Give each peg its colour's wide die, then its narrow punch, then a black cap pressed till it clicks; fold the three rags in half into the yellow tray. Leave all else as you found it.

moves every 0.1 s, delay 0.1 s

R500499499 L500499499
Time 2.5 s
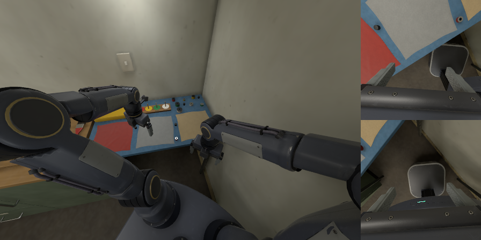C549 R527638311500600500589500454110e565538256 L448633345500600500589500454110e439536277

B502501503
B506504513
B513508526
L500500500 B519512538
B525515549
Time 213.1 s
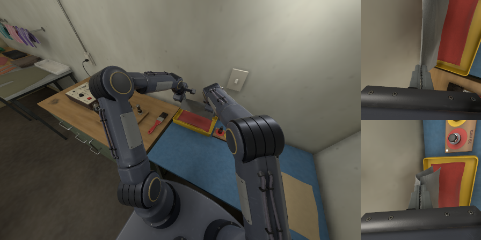C549 R550632392525583550461556426002e539561288 L507633414525583549462555426002e452552326

R511507518 L511507518502500499500
R510511516 L510511516
R509514514 L508514513
R505517508 L505516508
R502518502 L502517502
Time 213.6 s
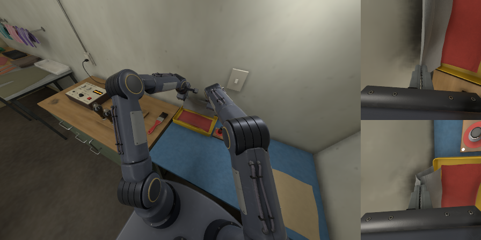C549 R554637401526582551462557427002e541569295 L511638422526582551462557427002e456558333

R499518497 L499518497
R498518494 L498518494
R497517492499500501500 L497517492499500500500
R496515490498500501500 L496516491498500501500
R495514489497500502500 L495514490497500502500
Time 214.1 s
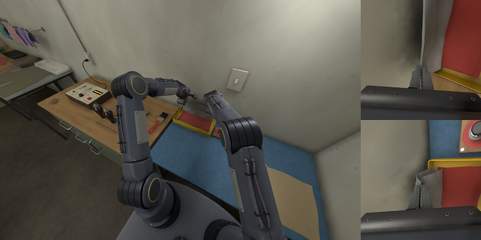C549 R554647400526582551462557427002e540572296 L511648422526582550462557427002e457560336

R495513488497500502500e503500501 L495512488497500502500
R495511488497500501500e503499500 L495511487498500501500e496502501
R494510487498500501500e500498499 L494510487498500501500
R493509487498500501500e498498498 L494508487497500501500
R494507487498500501500e498498498 L494507487
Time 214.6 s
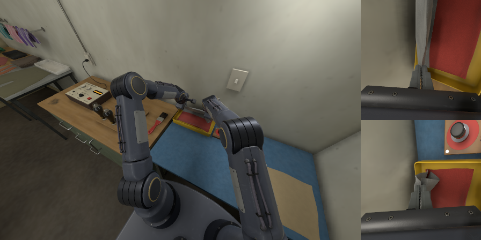C549 R551654395524585546461552424002e540571296 L508655417524585547461552424002e456561336

R497504491498500501500e499500499 L497504491499500501500
hold
hold
L500499499
hold
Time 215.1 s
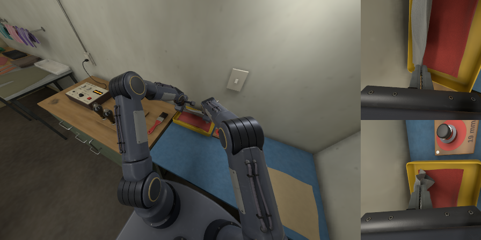C549 R550657392523587544460550423002e540570295 L507657413523587544460550423002e456560335

hold
R501499498
L501498499
R501498498
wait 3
R501496500501500500500 L501495500
R502492502 L502491502501500500500
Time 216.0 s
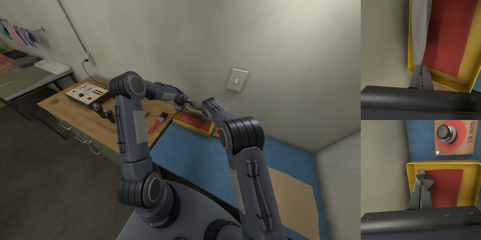C549 R550656391523587544460550423002e540570295 L507657413523587544460550423002e456560335

R503488503502500499500 L503487503
R504487504 L504487504502500499500
R504486505502500499500 L504486505
R504486507502500499500 L504486507502500499500
R504487507502500499500 L505485507502500499500
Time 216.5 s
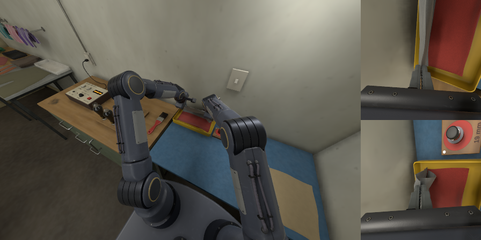C549 R551650394524585547461552424002e540569295 L508650416524585546461552424002e455559334

R505487507502500499500 L505486507502500499500
R506487508502499499500 L506486508502500499500
R506487508502499499500 L505487508502500499500
R505489508502500499500 L505488509502500499500
R505490508502500499500 L505489508502500499500
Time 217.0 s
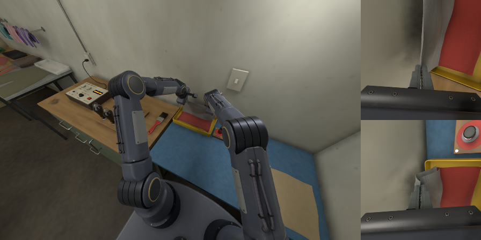C549 R554645399525583549462555426002e542569295 L511645421525584549462555426002e456559335

R505491508502500499500 L505491507502500499500
R505492506502500499500 L505493506
R503495503 L503495503
L501497501501500500500
hold
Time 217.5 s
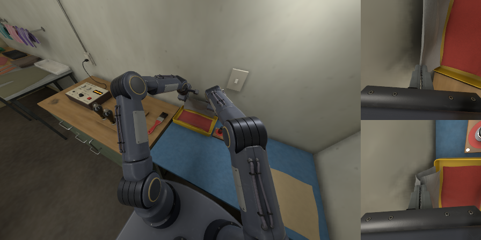C549 R556641403526582551463558427002e543571297 L513641425526582550462557427002e456561336

R500499498
L501499498
hold
hold
hold
